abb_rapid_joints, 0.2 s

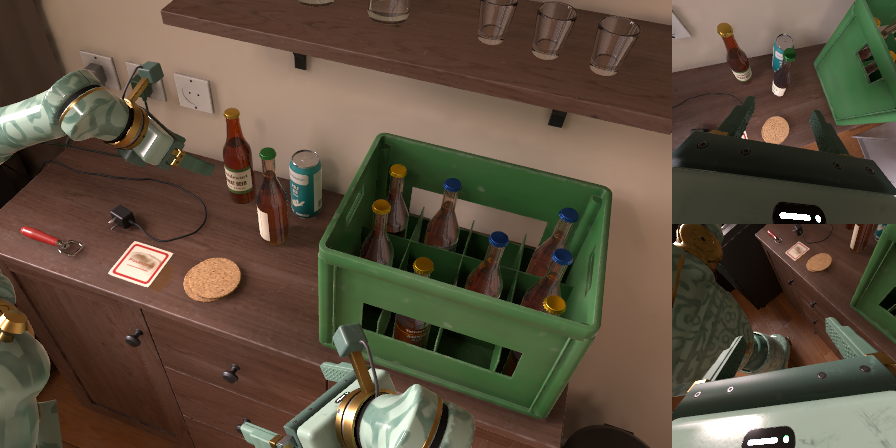R joints 98 24 -48 95 -95 111 -62, 446 -8 1114, -34 69 -64, 93 34 -12, 110. L joints 43 99 11 124 -128 111 12, 449 448 1125, 62 20 -76, 29 -96 -1, 77. Torso joints 204. Camera 353 -314 1750, 29 62 -73, 91 -41 1
T_ROB_R: MoveAbsJ [98.2,23.7,-48.1,95.1,-94.6,110.9,-62.0], vmax, fine, tool0;
T_ROB_R: g_MoveTo 110.0;
T_ROB_L: MoveAbsJ [42.9,98.9,10.9,123.9,-128.4,111.4,12.1], vmax, fine, tool0;
T_ROB_L: g_MoveTo 77.0;
Set_torso [203.6];

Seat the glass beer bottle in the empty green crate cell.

T_ROB_R: MoveAbsJ [98.1,23.7,-48.1,95.0,-94.6,110.9,-62.1], vmax, fine, tool0;
T_ROB_L: MoveAbsJ [23.9,106.7,20.9,120.2,-126.8,97.2,26.1], vmax, fine, tool0;
T_ROB_L: g_MoveTo 71.0;
